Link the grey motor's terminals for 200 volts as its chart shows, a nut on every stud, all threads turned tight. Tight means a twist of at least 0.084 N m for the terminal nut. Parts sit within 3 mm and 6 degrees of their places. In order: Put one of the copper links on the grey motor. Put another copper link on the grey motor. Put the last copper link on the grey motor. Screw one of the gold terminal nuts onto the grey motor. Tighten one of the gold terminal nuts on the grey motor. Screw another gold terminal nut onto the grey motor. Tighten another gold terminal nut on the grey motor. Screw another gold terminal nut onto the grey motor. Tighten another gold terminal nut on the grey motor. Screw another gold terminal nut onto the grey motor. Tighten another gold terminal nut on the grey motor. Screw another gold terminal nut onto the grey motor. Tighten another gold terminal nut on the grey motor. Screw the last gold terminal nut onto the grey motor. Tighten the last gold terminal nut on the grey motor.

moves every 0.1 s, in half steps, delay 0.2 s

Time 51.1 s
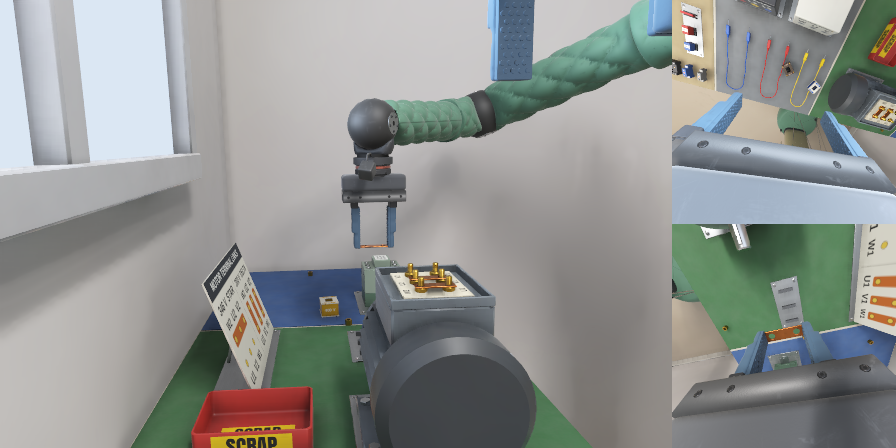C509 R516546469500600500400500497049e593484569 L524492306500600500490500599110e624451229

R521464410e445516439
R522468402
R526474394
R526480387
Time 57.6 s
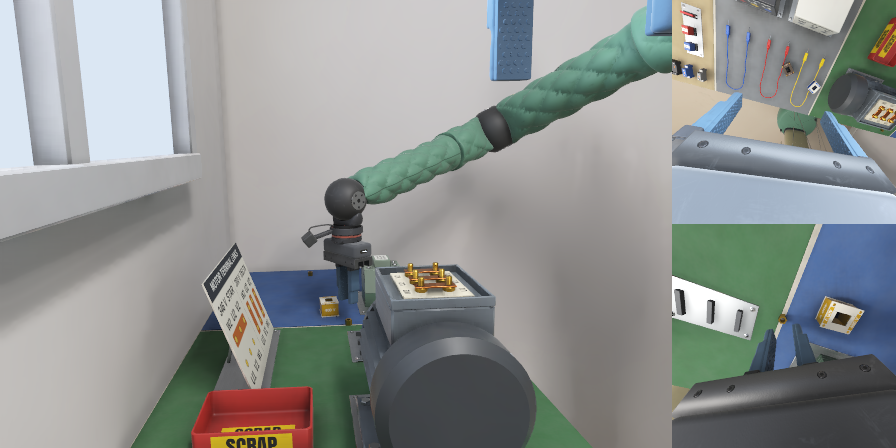C509 R504585505500600500442500581024e605493574 L524492306500600500490500599110e624451229

R503498500
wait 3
R503496498
hold
R502496499
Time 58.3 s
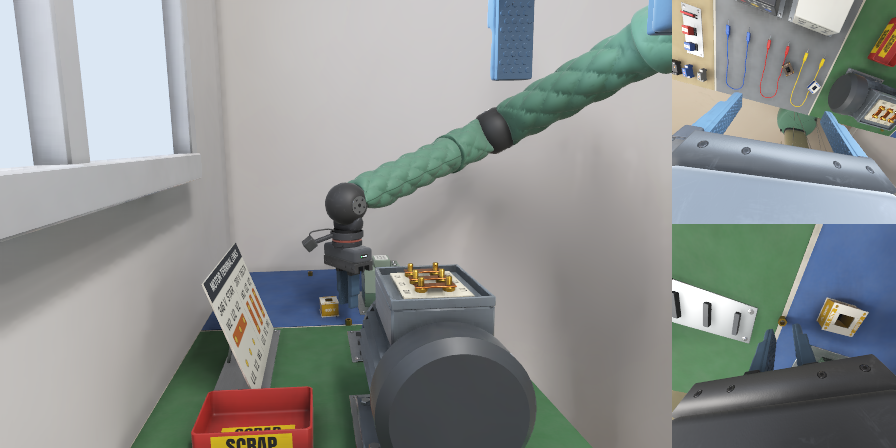C509 R504586505500600500442500582024e605494573 L524492306500600500490500599110e624451229

hold
R502496499
hold
R502498499498484501500
R502504499500456500500
R502516499500452500500
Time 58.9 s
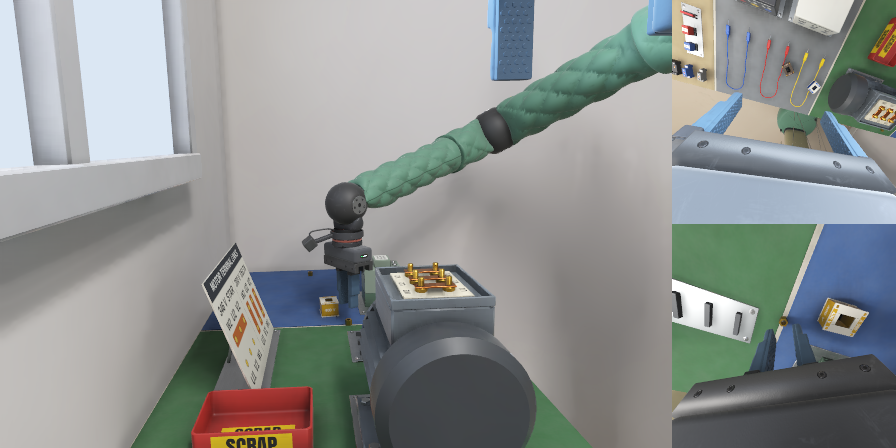C509 R504586505500600500442500582024e605494573 L524492306500600500490500599110e624451229

R502534499500474500500
R502542499
R502536499
R503522500500500500476
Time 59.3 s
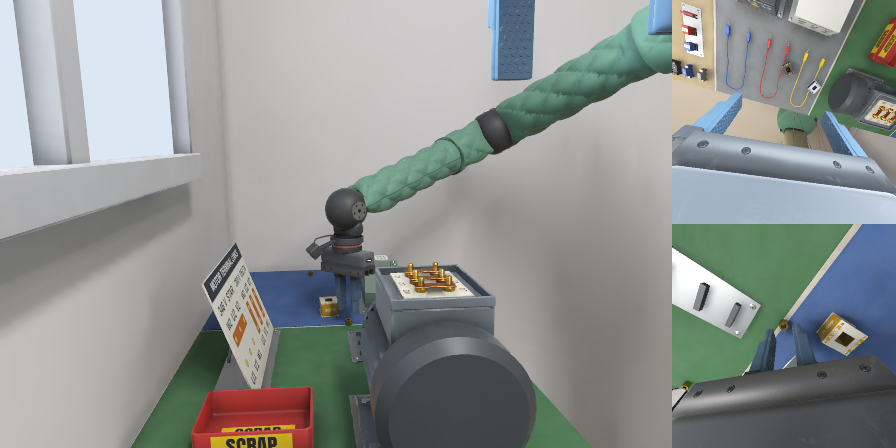C509 R504590505500600500423500564024e604495572 L524492306500600500490500599110e624451229

hold
hold
hold
hold
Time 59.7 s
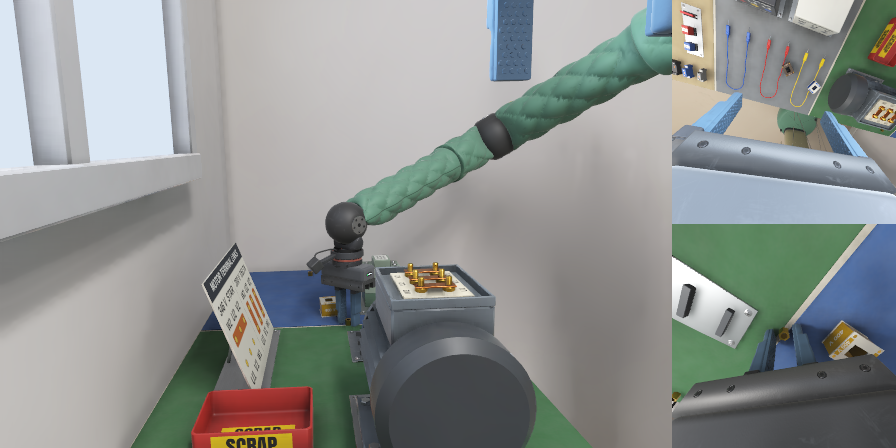C509 R504596505500600500423500563024e604498571 L524492306500600500490500599110e624451229

hold
hold
hold
R502466499500494500500
R503432498500484500500e490474507
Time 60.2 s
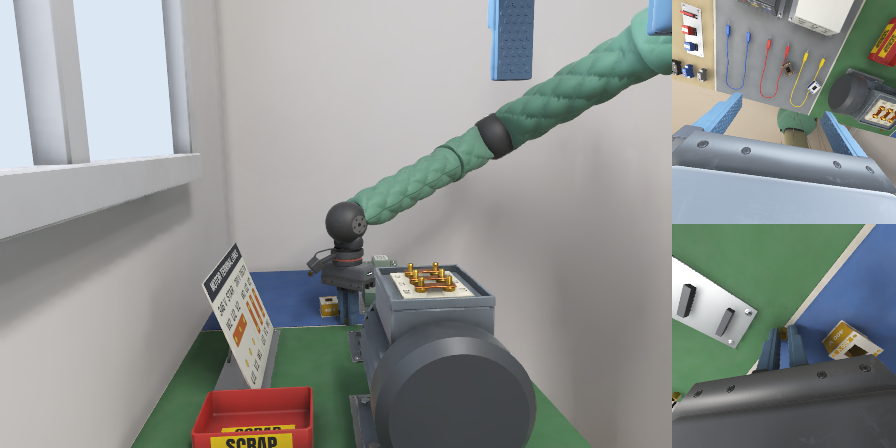C509 R504596505500600500423500563012e604498571 L524492306500600500490500599110e624451229

R504404492500460500500e488460511
R506392481500436500500e484458509
R507394472500430500500
R508404464500432500500
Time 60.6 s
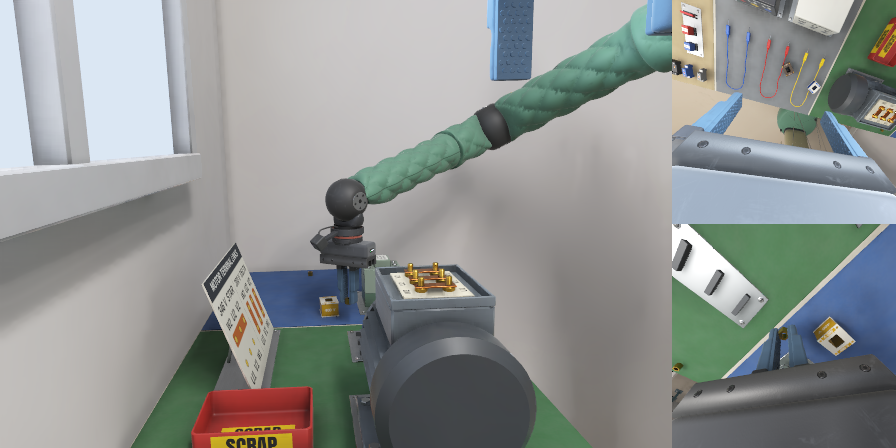C509 R504581503500600500411500545012e604492574 L524492306500600500490500599110e624451229

R510416456500434500500
R511420447500434500500
R512426439499434498500
R515432432499434498500
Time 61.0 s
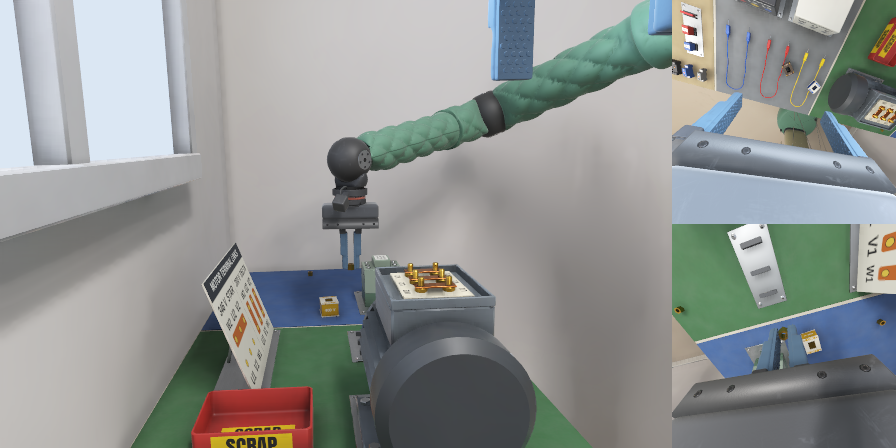C509 R506561495499600500400499495012e602484576 L524492306500600500490500599110e624451229

R516440427500436500500
R516446421500436500500e451494464
R516452417500434500500e448496459
R518456413500432500500e448500456
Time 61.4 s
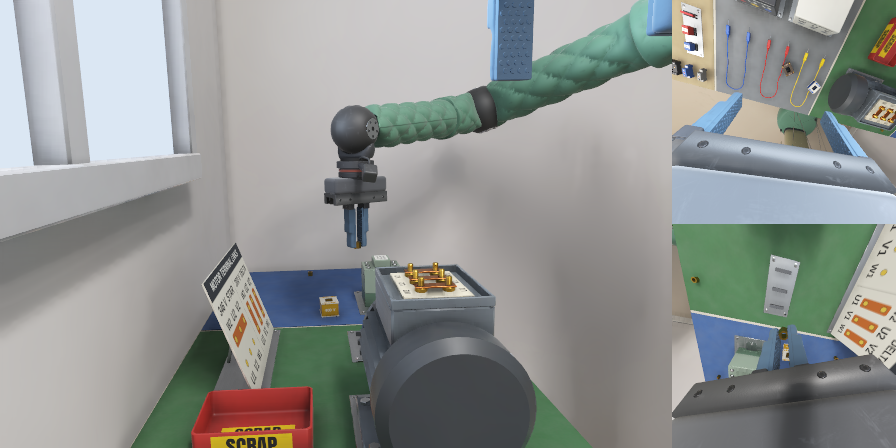C509 R508548480500600500414500448012e596481573 L524492306500600500490500599110e624451229

R520462406500428500500e442502448
R521462397500424500500
R523466386500418500500
R525470382500416500500
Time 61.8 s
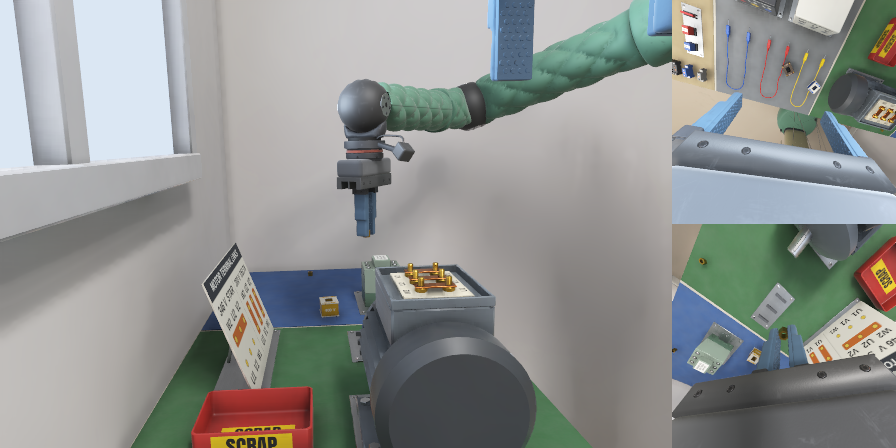C509 R512539460500600500452500412012e586479565 L524492306500600500490500599110e624451229

R524474378500414500500
R524480378500414500500
R526486377498418501500
R525492382497426500500e439500403
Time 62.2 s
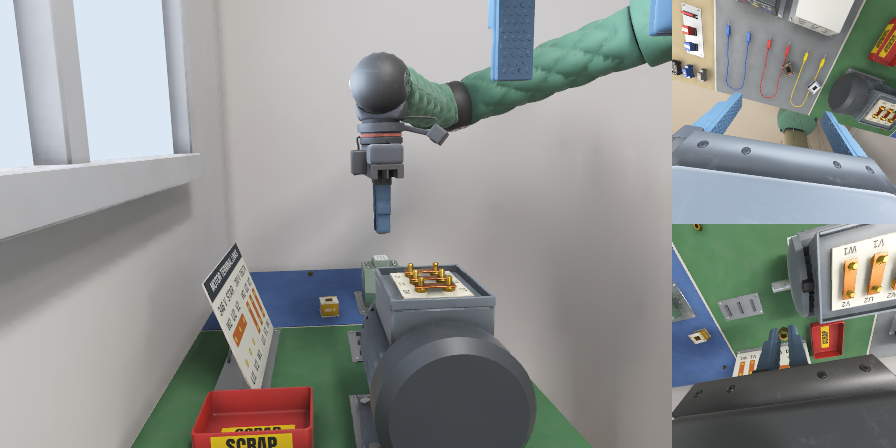C509 R517534434500600500515500401012e573480551 L524492305500600500490500599110e624451229

R523500389499436498500
R519506401500450500500
R518512420498464501500
R515514439498476501500
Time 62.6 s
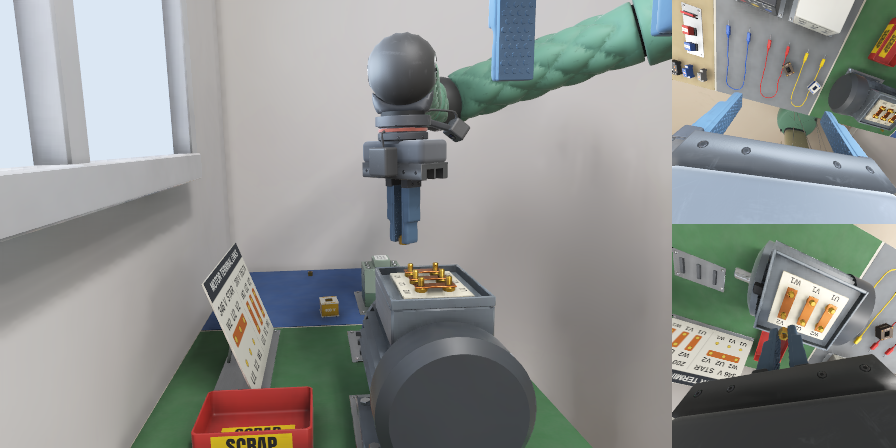C509 R521533408501600500562500422012e560480531 L524492305500600500490500599110e624451229

R512516462498488501500
R508514477
R504508492
hold
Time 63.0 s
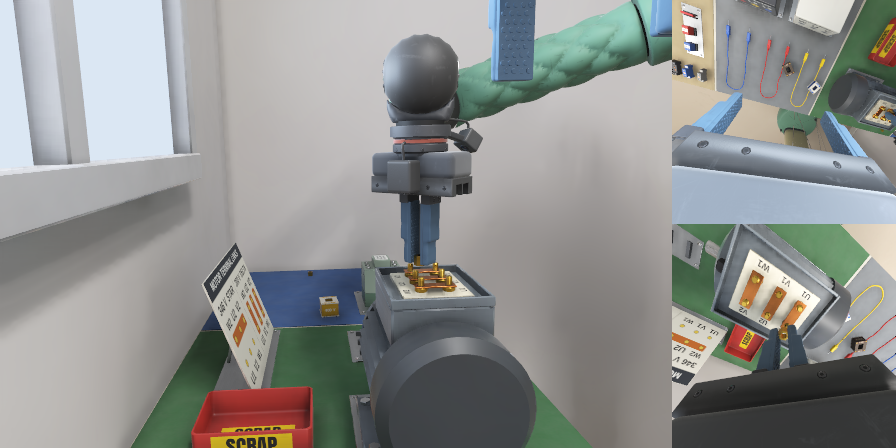C509 R524537396500600500574500432012e555482519 L524492305500600500490500599110e624451229

R501498502
hold
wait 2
R502496503
R502496506
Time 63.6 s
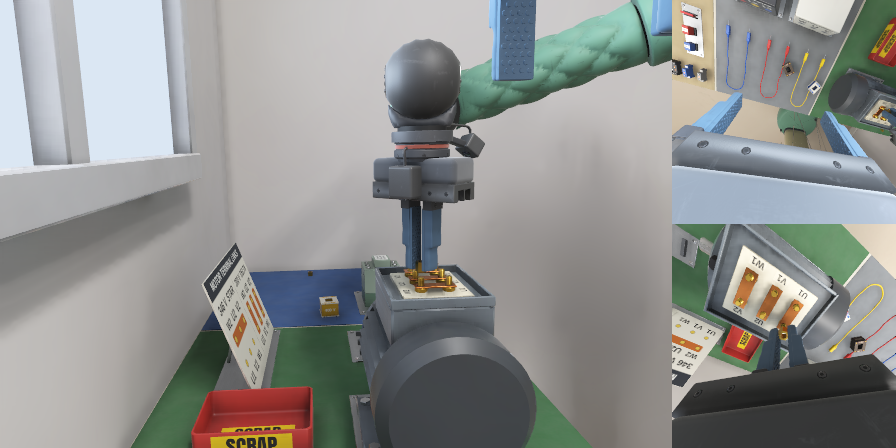C509 R524538395500600500573500432012e555483518 L524492305500600500490500599110e624451229

hold
R502498503
hold
hold
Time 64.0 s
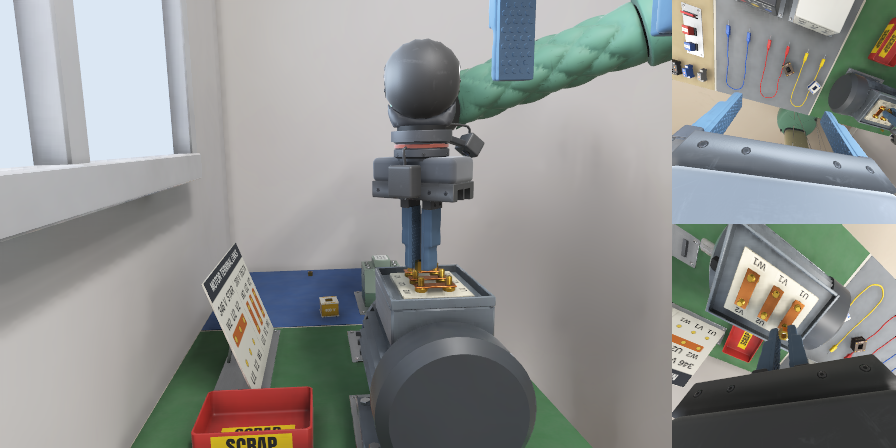C509 R524538396500600500573500432012e555483519 L524492305500600500490500599110e624451229

R503502500
R503508500
R501512502
R501512502
R502506503
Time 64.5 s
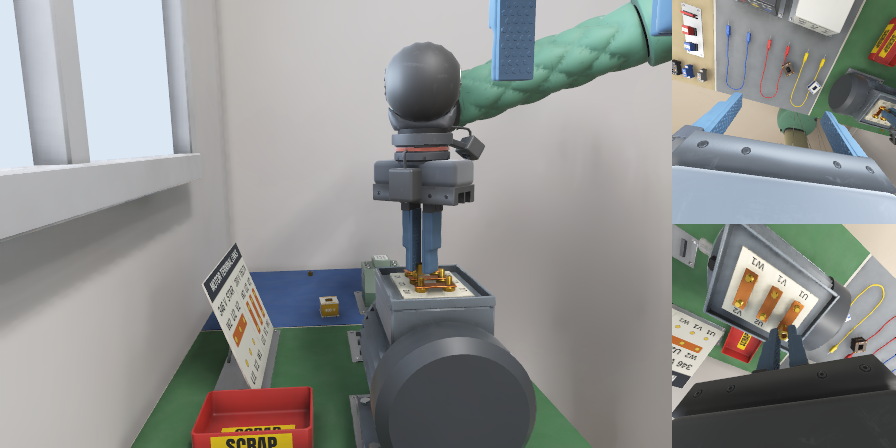C509 R524539395500600500573500432012e555483518 L524492305500600500490500599110e624451229

hold
hold
hold
R503502500
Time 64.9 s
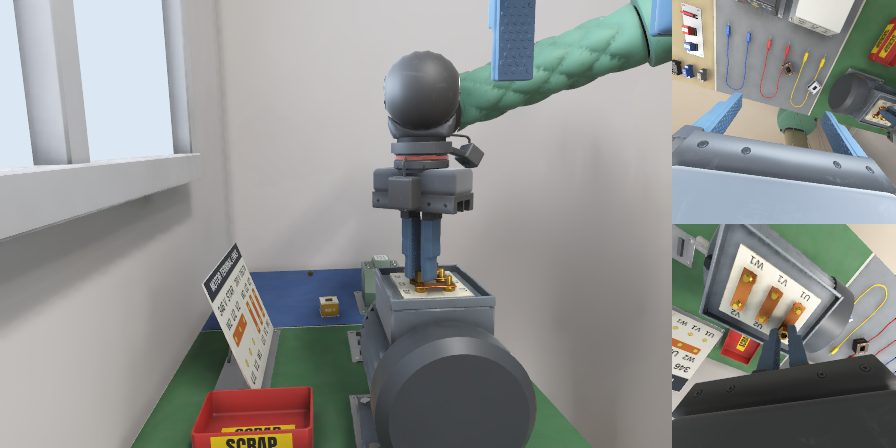C509 R524541395500600500573500432012e555484518 L524492305500600500490500599110e624451229

R501504502500508500500
R502504503500546500500
R502502503500586500500
R504502502500606500500
R504502502500612500500
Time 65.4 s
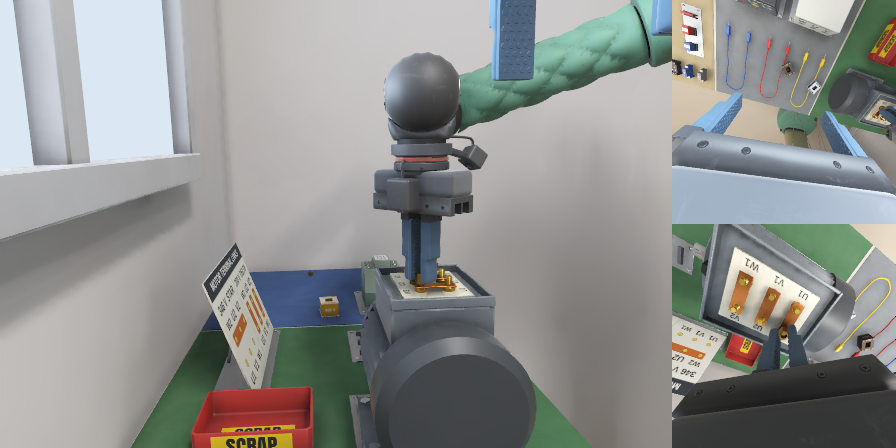C509 R523541395500600500563500422012e556486518 L524492305500600500490500599110e624451229

R504502502499612498500
R503502500499612498500
R503502500500610500500
R503500500500612500500e513538483
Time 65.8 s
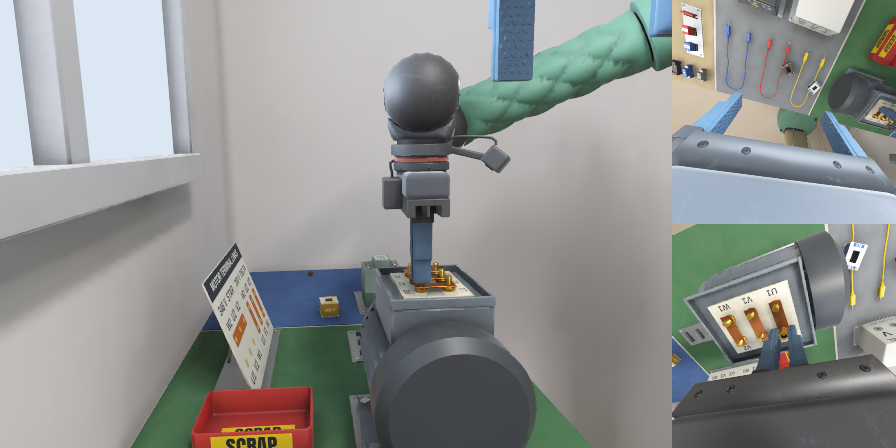C509 R523542395500600500487500401012e559494517 L524492305500600500490500599110e624451229

R503500500500616500500
R503500500498618501500
R503500500498616501500
R503500500497616500500
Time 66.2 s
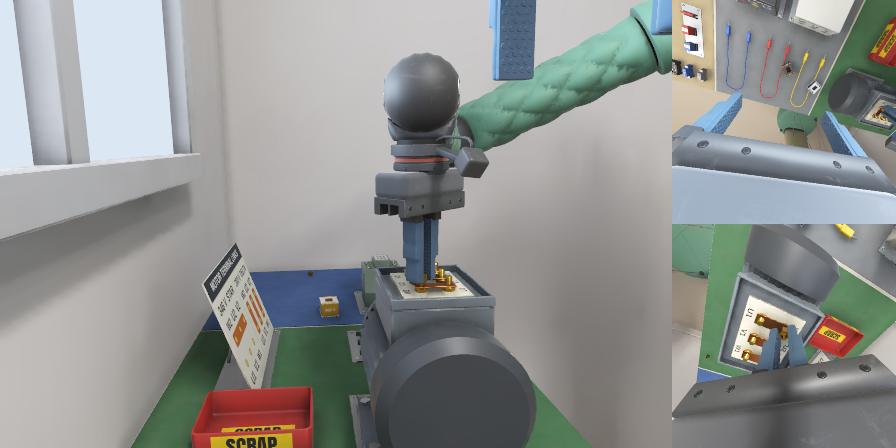C509 R523542396500600501418500443012e562501515 L524492305500600500490500599110e624451229

R503500500497616500500
R503500500500620500500
R503500500500620500500
R502500499497618500500
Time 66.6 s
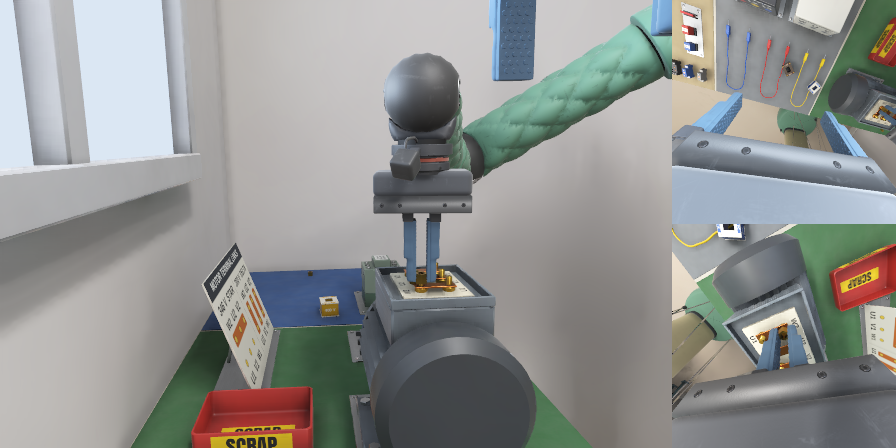C509 R524542396500600500403500525012e567512512 L524492305500600500490500599110e624451229

R502500499497616500500
R500500500498616501500
R500500500498620501500e531554458
R501500502498616501500
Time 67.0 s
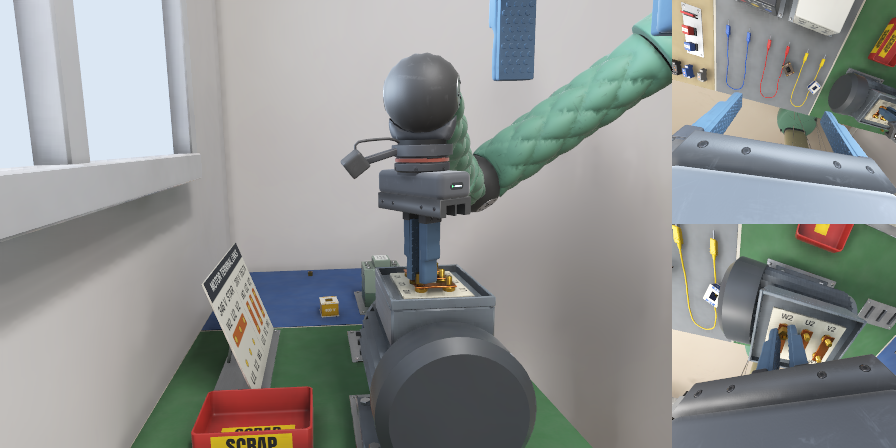C509 R524542396500600501457499590012e573523506 L524492305500600500490500599110e624451229

R501500502498618501500e526538464
R501500502498616501500e510516480
R501500502498614501500e500502490
R501500502498612501500e497500492
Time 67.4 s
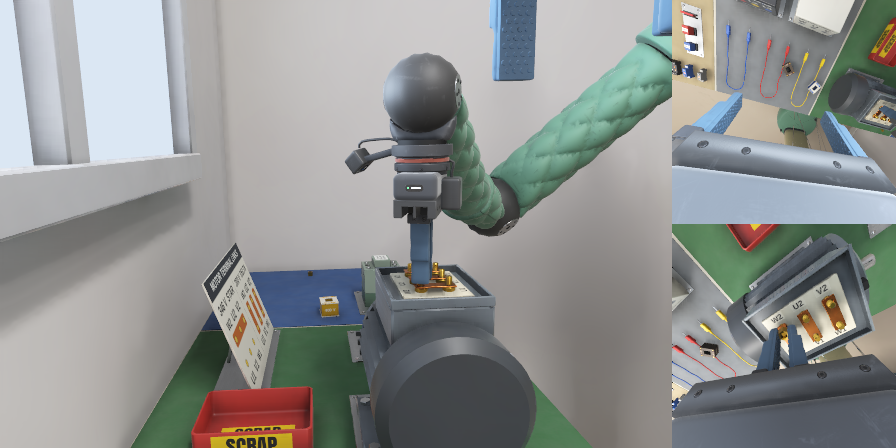C509 R524542395500600501542499591012e579534498 L524492305500600500490500599110e624451229

R501500502498590501510e496498495
R501500502498548501508
hold
hold
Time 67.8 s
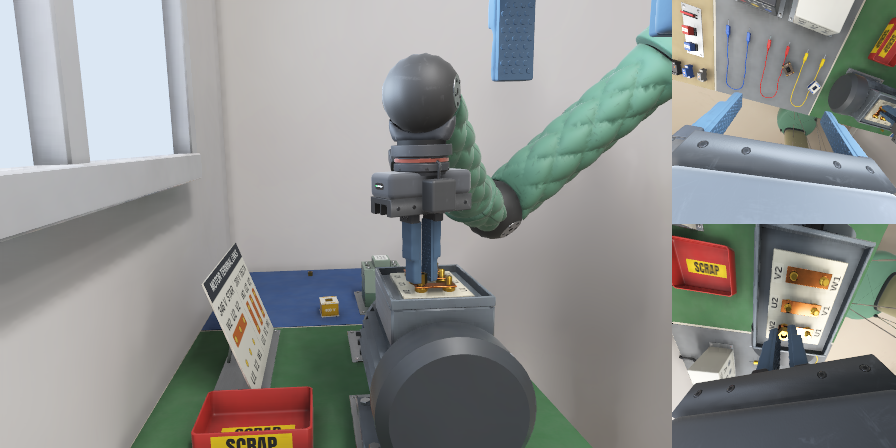C509 R524542395500600500594500535012e580534498 L524492305500600500490500599110e624451229

R502498503500478500500
R502496503500432500500
R502496503500398500500e459444532
R502496503500384500500
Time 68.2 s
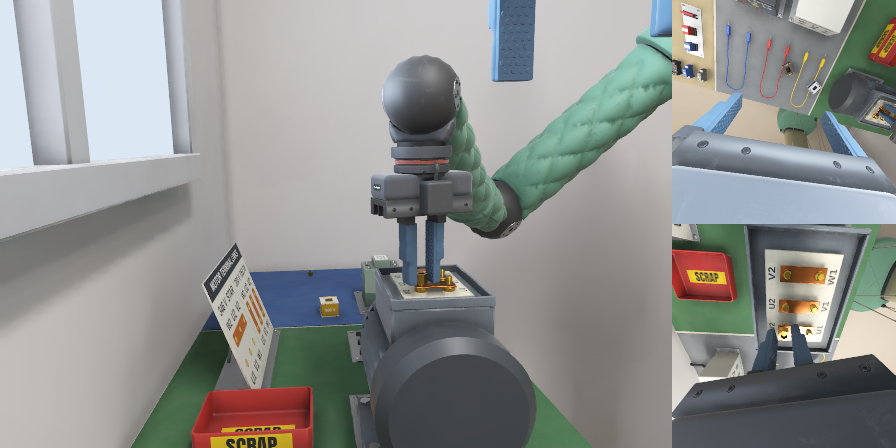C509 R524542395500600500593500536020e580534499 L524492305500600500490500599110e624451229

R502496503498384501500
R501496502498384501500
R501496502500384500500
R502496503500382500500e466442518
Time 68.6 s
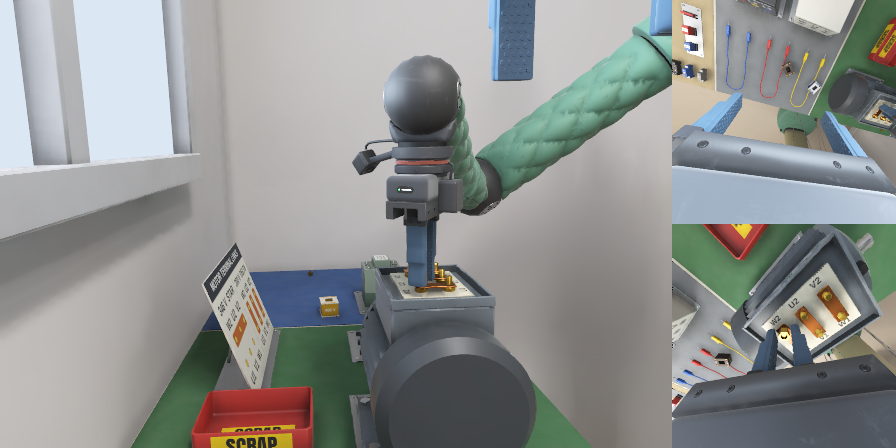C509 R524542395500600500538500592020e572522507 L524492305500600500490500599110e624451229

R502496503499382498500
R502496503500382500500
R501498502500382500500
R501498502500386500500
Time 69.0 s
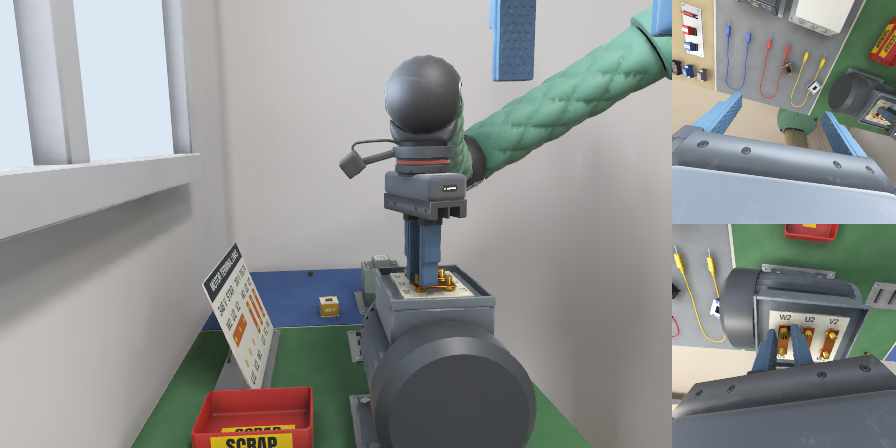C509 R524542395500600500455500589020e566511513 L524492305500600500490500599110e624451229

R502496503500384500500
R504496502500386500500
R501496502500388500500
R501496502500390500500e479458498
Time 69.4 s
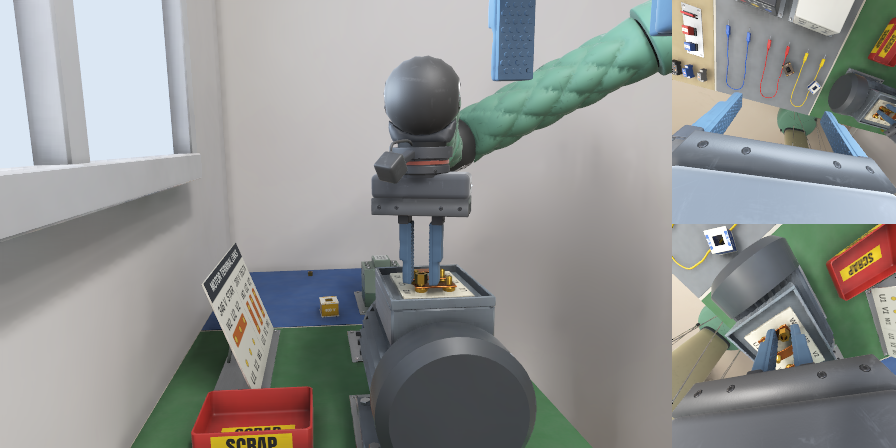C509 R524542395500600500403500522020e562501516 L524492305500600500490500599110e624451229

R502498503500390500500
R502498503500390500500
R502498503500390500500
R501496502500388500500
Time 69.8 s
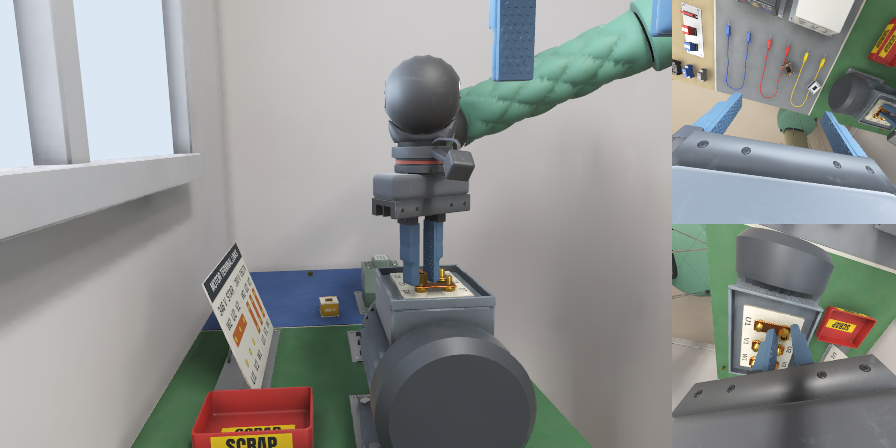C509 R524542395500600500418500442020e558492517 L524492305500600500490500599110e624451229

R501496502500390500500
R504496502500390500500
R504496502500388500500
R501496502500388500500e487468492
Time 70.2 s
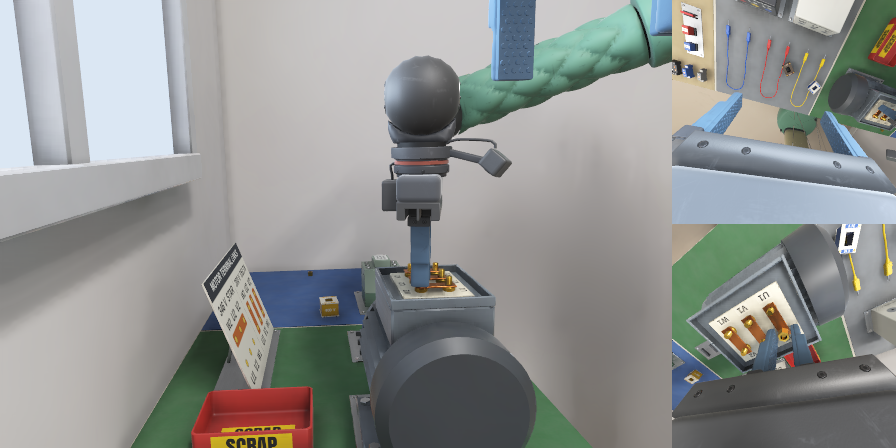C509 R523542395500600500486500401020e556485518 L524492305500600500490500599110e624451229

R501498502500392500480
R501498502500426500500
R504498502500470500500
hold
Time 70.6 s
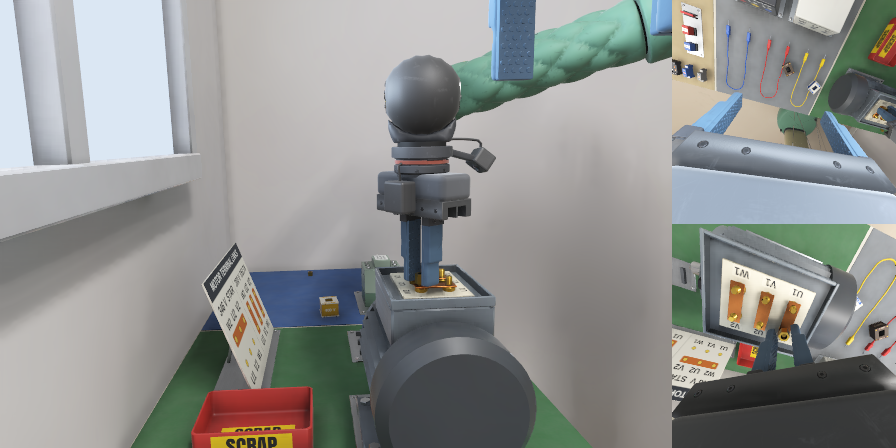C509 R523542395500600500564500423020e553478518 L524492305500600500490500599110e624451229

hold
hold
R504498502500546500500
R504498502499592498500
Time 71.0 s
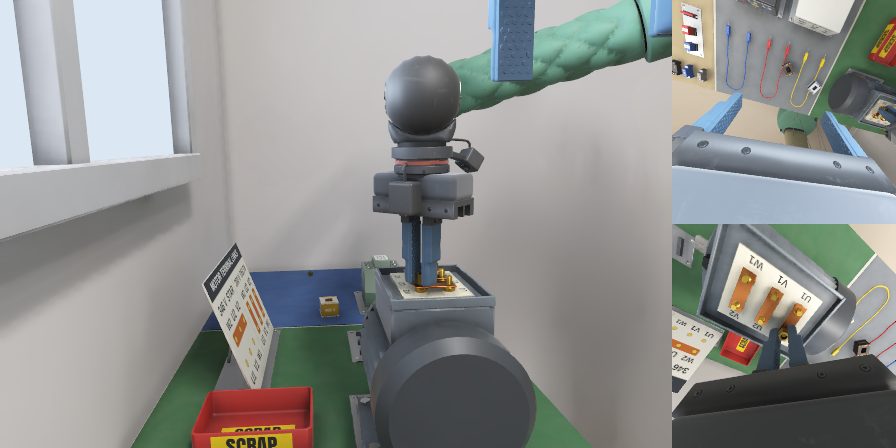C509 R523542395500600500573500432012e553477518 L524492305500600500490500599110e624451229

R504496502497610500500
R504496502500612500500e506530491
R504496502500616500500
R504496502500616500500
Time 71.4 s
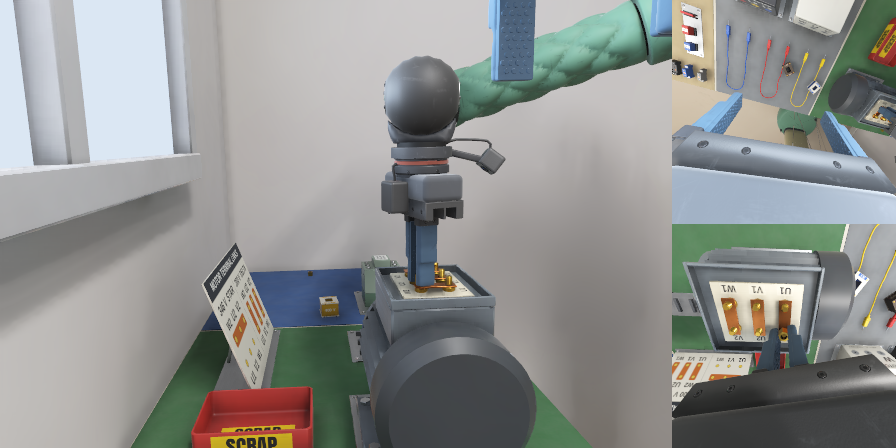C509 R523542395500600500520500402012e555482518 L524492305500600500490500599110e624451229

R504496502500614500500
R504496502500612500500
R503496500500614500500
R503496500498612501500e509534486
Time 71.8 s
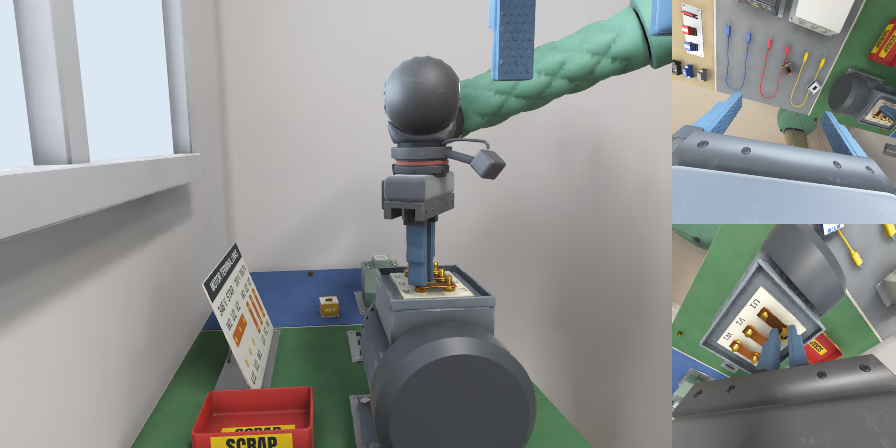C509 R523542395500600500440500420012e557488518 L524492305500600500490500599110e624451229

R503496500498614501500
R503496500499614498500
R503496500499616498500
R503496500498618501500
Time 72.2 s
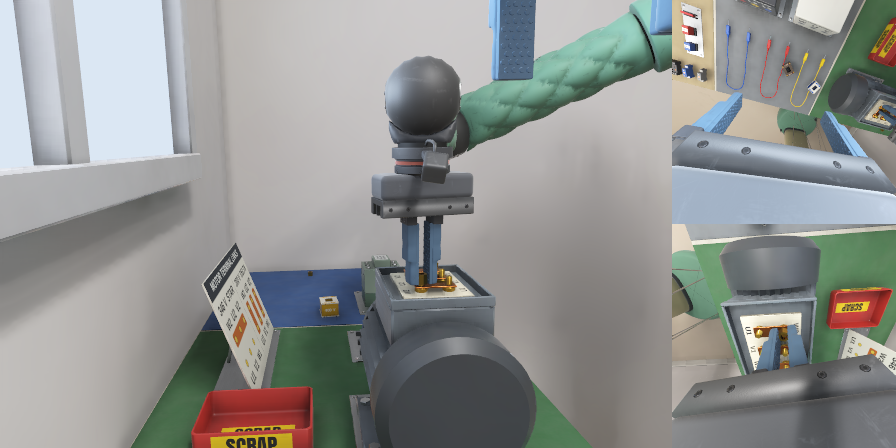C509 R524542396500600500401500490012e559496517 L524492305500600500490500599110e624451229

R503496500498618501500
R503496500498620501500e518546477
R503496500498618501500
R501496502498618501500
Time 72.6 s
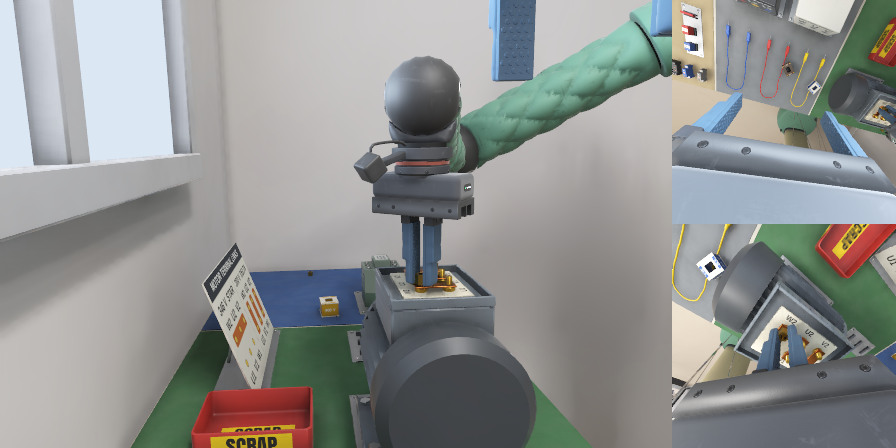C509 R524542396500600501427499569012e564505514 L524492305500600500490500599110e624451229

R501496502498618501500
R501496502498620501500e524552468
R501496502498618501500
R501496502498618501500
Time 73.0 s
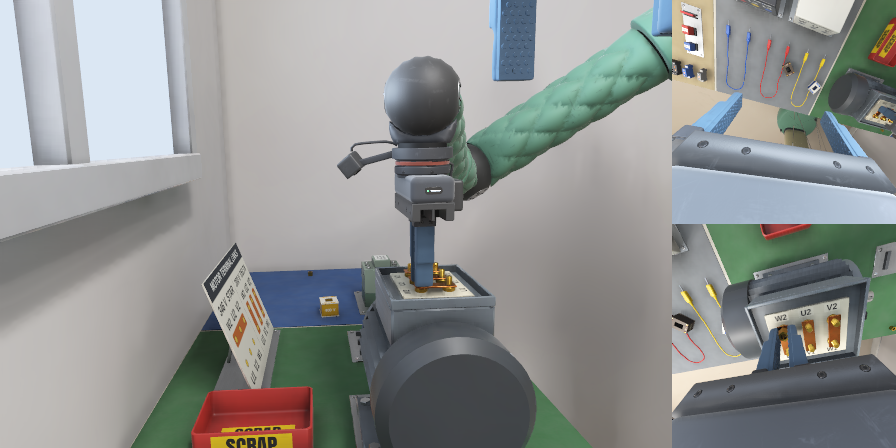C509 R524543395500600501507499600012e569516510 L524492305500600500490500599110e624451229

R501496502498620501500
R501496502498616501500e531552455
R501496502498596501510
R502496503498550501508
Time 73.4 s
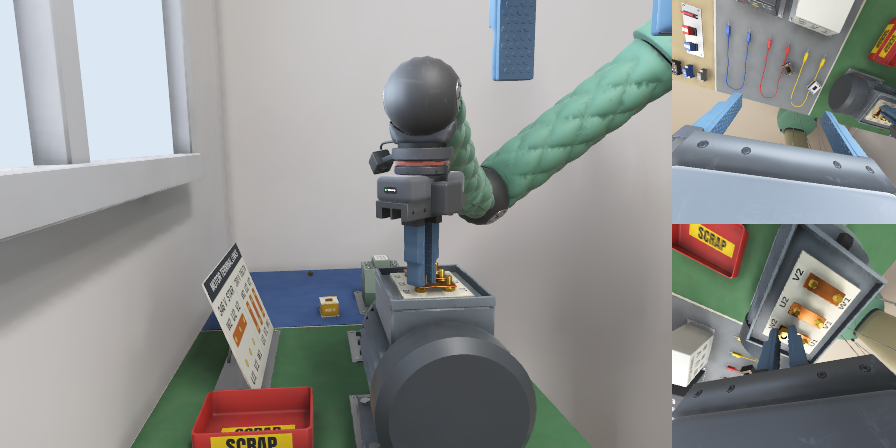C509 R524543395500600501581500559012e576528503 L524492305500600500490500599110e624451229

R502496503497516500500
R501496502
R501498502500478500500
R501498502501432502500
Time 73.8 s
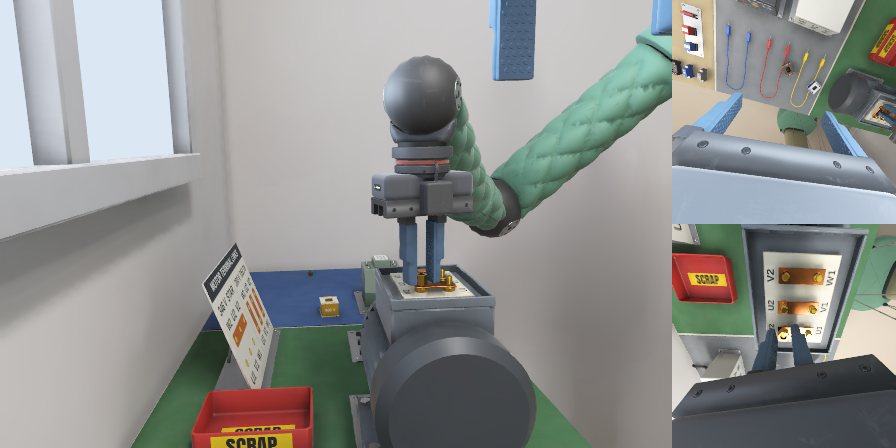C509 R524542396500600500596500529020e580534499 L524492305500600500490500599110e624451229

R501496502500398500500e458442531
R502496503500386500500
R502496503500382500500
R502496503499384498500
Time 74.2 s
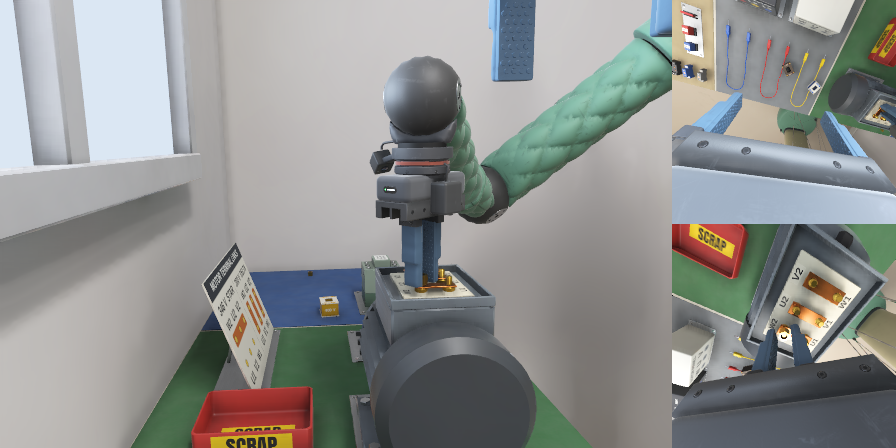C509 R524542395500600500566500575020e575528503 L524492305500600500490500599110e624451229

R501496502499382498500
R501496502500384500500
R504496502500384500500e469446512
R502496503500386500500
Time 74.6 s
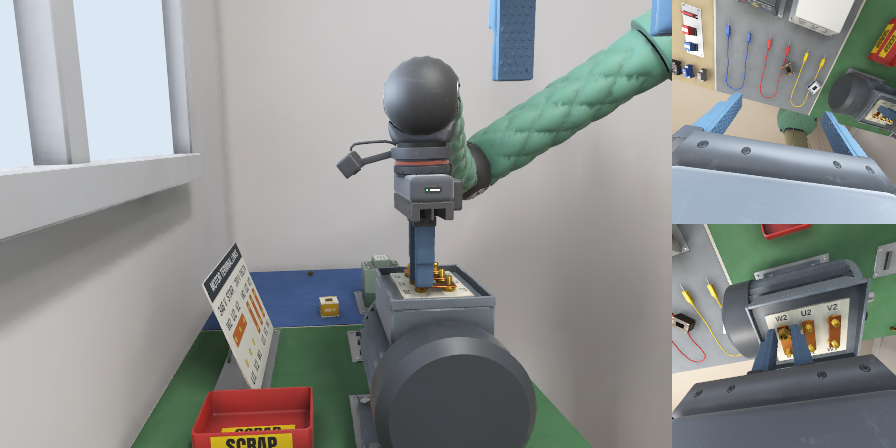C509 R524543395500600500484500599020e569516510 L524492305500600500490500599110e624451229

R501496502500384500500
R502498503500384500500
R502496503499386498500
R501496502500386500500
